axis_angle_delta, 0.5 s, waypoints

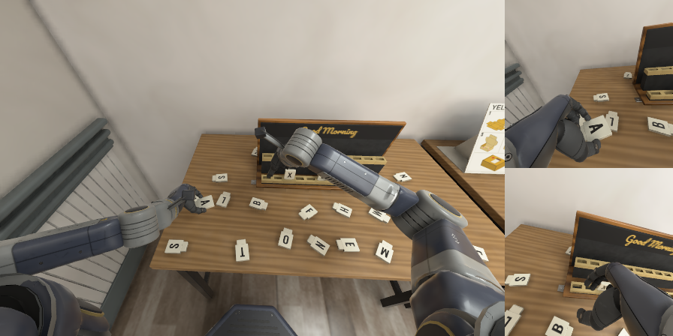R 547 -45 958, 3 34 -94, 95 -32 -8, 42, tips 15 18 124, 23 76 126, 6 76 126, -10 40 66, -21 39 60. L 434 188 905, 26 -42 -87, -92 -39 -8, 23, tips 15 -20 124, 15 -73 125, 6 -45 63, -10 -42 57, -22 -42 52. Base. Camera 113 5 1417, 69 3 -72, 4 -100 0

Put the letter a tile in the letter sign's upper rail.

right position: -4.6 7.0 3.9; rotation: 0.62 0.68 -0.39 34.1; gripper: 4.3; thumb: 0.0 0.1 0.0; index: 0.0 0.0 0.0; little: 0.0 0.0 -0.1
left position: 3.7 -10.0 6.6; rotation: -0.31 -0.89 0.32 27.6; gripper: 0.8; thumb: 0.1 -1.7 -0.3; index: 0.2 1.7 -0.4; middle: 0.0 0.0 0.0; ring: 0.0 -0.1 -0.1; little: 0.1 0.1 0.1
base: 0.0 0.0 0.0
